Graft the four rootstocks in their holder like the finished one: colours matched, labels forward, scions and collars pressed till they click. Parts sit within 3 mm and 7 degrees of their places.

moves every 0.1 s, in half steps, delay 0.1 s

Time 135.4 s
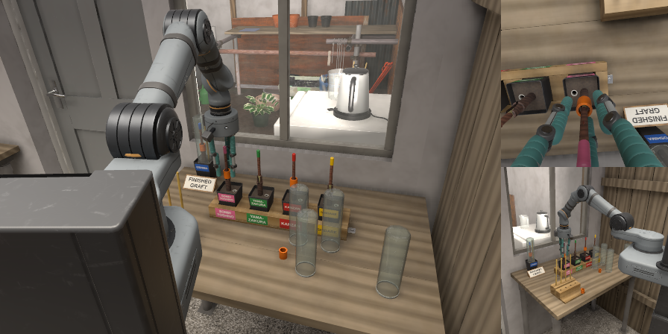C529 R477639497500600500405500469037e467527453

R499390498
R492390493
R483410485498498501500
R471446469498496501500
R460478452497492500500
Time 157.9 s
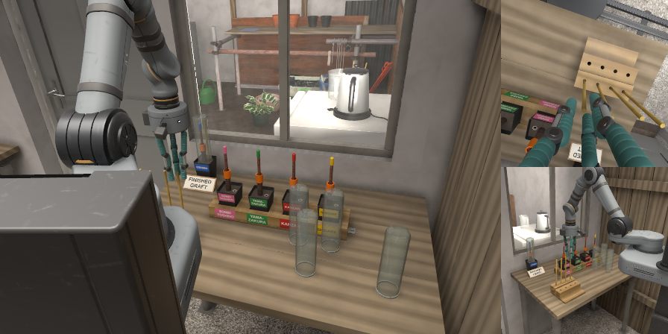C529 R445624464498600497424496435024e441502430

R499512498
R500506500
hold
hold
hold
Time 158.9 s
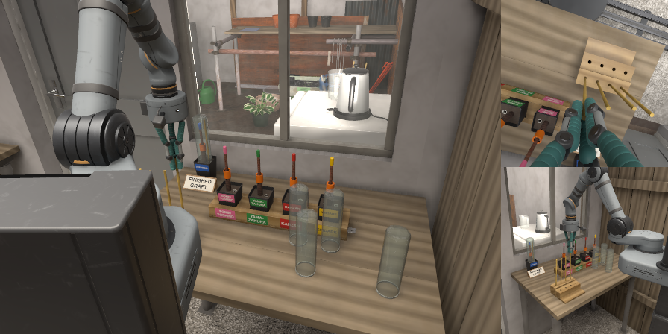C529 R446612465499600498424498435006e439499425

R557436501
R590456499
R612472494
R623484488500500500500
R625492484
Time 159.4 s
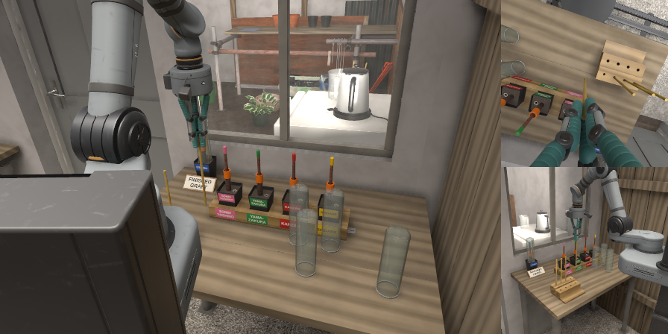C529 R467598464499600498424498435006e449494418

R622498481502500499500
R625502484
R625504492
R624506500
R624506513502500499500
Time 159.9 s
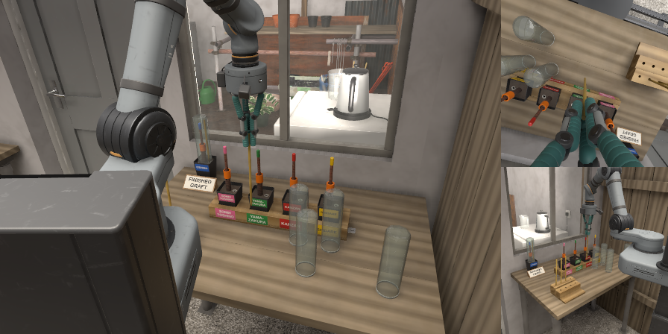C529 R501598460499600499424498435006e469496418

R620504528
R611504545503500498500
R603506557
R577504554
R549502543
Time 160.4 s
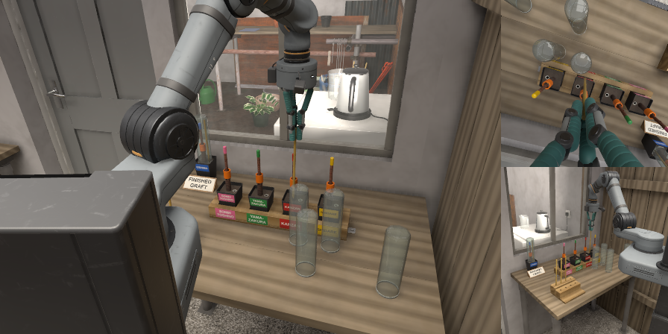C529 R531600470499600499424499435006e492507427

R521500524
R505500509
hold
hold
R497512512500500497500
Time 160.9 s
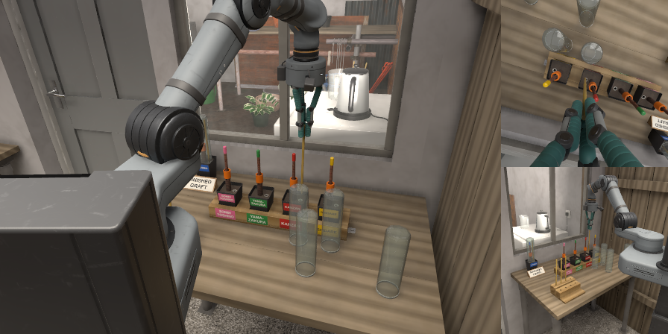C529 R535600474499600500424499435006e498513431

R493528521
R492534519
R496536511
R500538503
R502542499e497518510
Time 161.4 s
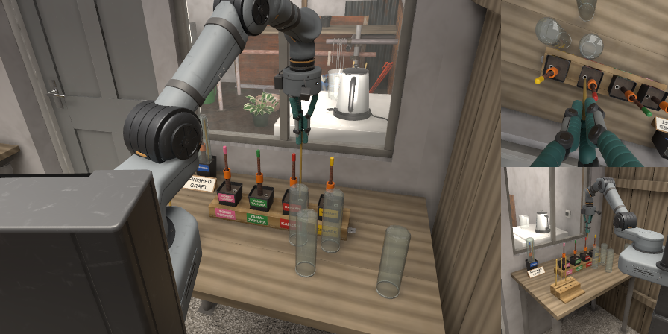C529 R534608478501600500424500435006e498516434

R500548500
R497550502
R497538500
R498520497
R496512495
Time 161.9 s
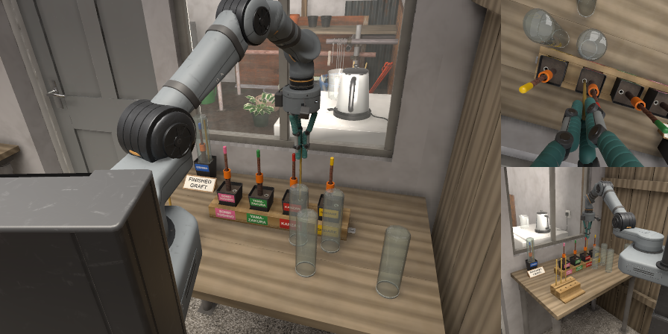C529 R534619478500600500424500435006e498521437

R495508496
R496506498
hold
hold
R500502500500500500518
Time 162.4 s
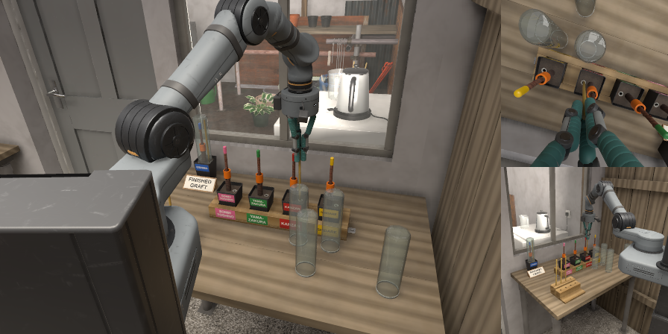C529 R533620477501600500424501435006e498521437

hold
hold
hold
hold
hold
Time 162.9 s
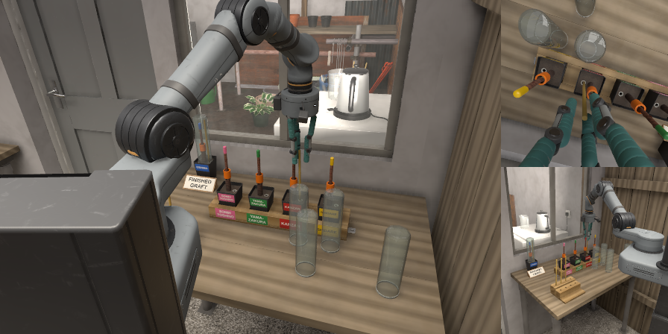C529 R533621477501600500424501435024e498521437

R500484500
R500458500
R494436499
R480424498
R456430496
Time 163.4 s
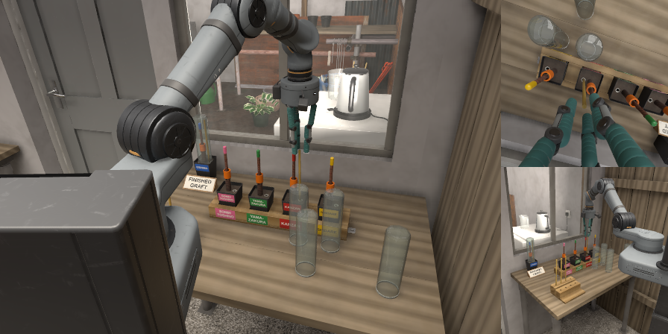C529 R532611477501600500424501435024e496517435

R431448493498500501500
R409468490
R393484489
R380496489497500502500
R377506489
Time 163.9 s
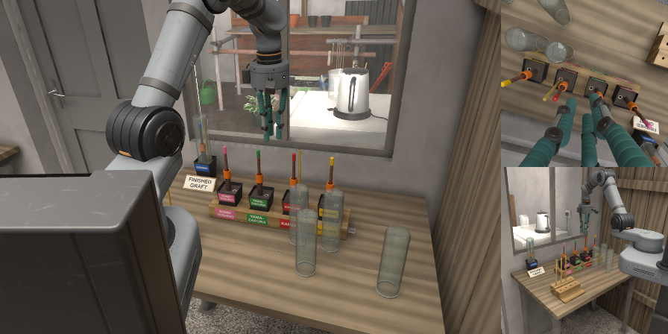C529 R510600475501600500424501435024e481505430

R377516489
R379520488497500502500
R379524488
R380526489
R379526488498500501500
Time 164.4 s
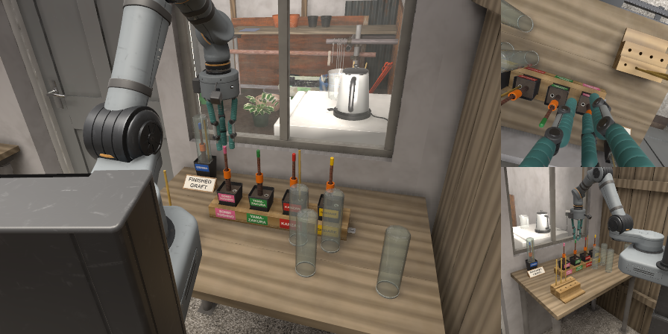C529 R477605472499600499424499435024e460499427

R379526488497500502500e426502499
R379526488
R382528488
R399524490498500501500
R424516493
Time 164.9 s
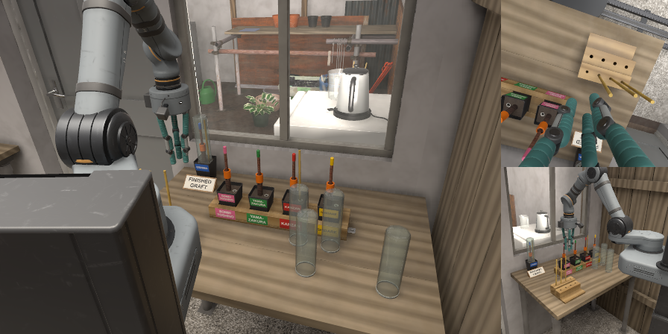C529 R444613469499600497424497435024e441500427

R455510497
R482504496
R497500500
hold
hold
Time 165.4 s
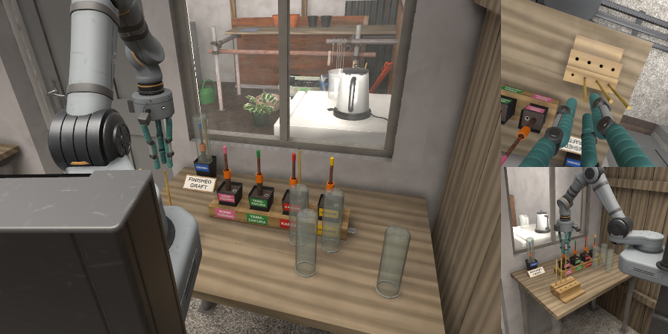C529 R436614468498600497424497435024e434500427

R500516500
R499530498
R499542498
R499546498502500499500
R499538498
